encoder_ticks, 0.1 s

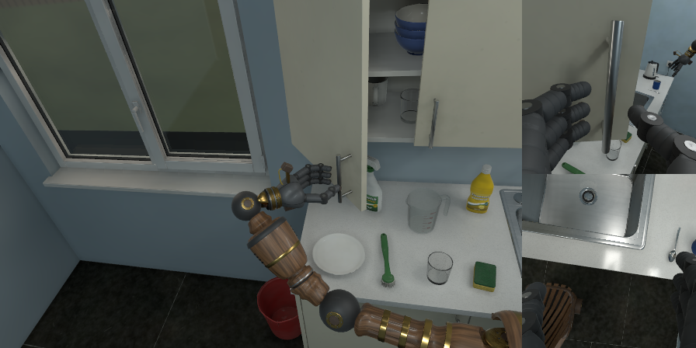R joints 25 109 134 -76 77 -61, 419 -370 1253, 41 1 -91, 22 -97 9, 126, tips 0 -75 145, 23 74 147, 0 74 147, -23 74 147. L joints 62 80 49 -43 111 -141, 409 637 1471, 52 -85 -7, -85 -53 0, 38, tips 0 29 145, 23 -27 147, 0 -27 147, -23 -26 146. Torso joints 787. Camera -411 510 2221, 72 28 -64, 23 -96 -15
2328,3285,3573,1187,2923,1349,126,0,-75,145,23,74,147,0,74,147,-23,74,147,2753,2962,2606,1564,3309,444,38,0,29,145,23,-27,147,0,-27,147,-23,-26,146,787

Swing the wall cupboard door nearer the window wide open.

2329,3281,3572,1185,2927,1349,126,0,-75,145,23,74,147,0,74,147,-23,74,147,2791,2968,2605,1529,3294,460,39,0,29,145,23,-27,147,0,-27,147,-23,-27,146,787
